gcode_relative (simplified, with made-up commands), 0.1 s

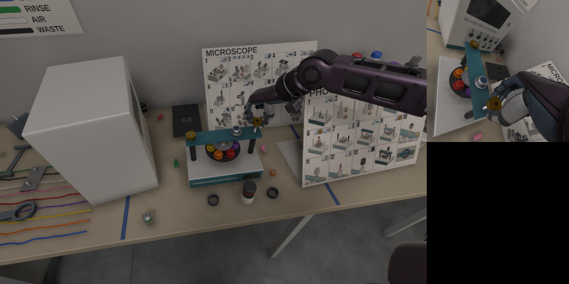R 512 -223 188, 0 -1 -100, 74 67 -1, 21, tips 13 21 104, 20 55 105, 4 55 104, -9 36 47, -18 35 43. Base. Head -12 48. Camera 128 -19 565, 65 -14 -74, -21 -98 0

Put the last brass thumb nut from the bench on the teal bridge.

G91 G1 X-0.9 Y-0.3 Z-1.3 A0.0 B0.0 C0.0 S5.8
